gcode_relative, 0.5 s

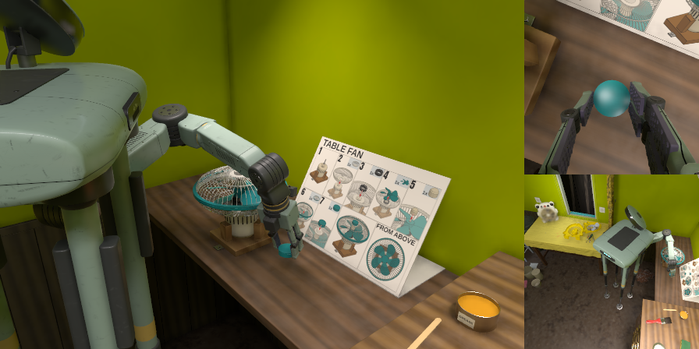R 297 -480 67, 26 -22 -94, -62 -78 1, 46. Base. Camera -662 -309 664, 92 -11 -38, -12 -99 -2

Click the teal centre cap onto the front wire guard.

G91 G1 X3.9 Y3.4 Z112.5 A0.1 B-0.2 C-5.3 S37.2
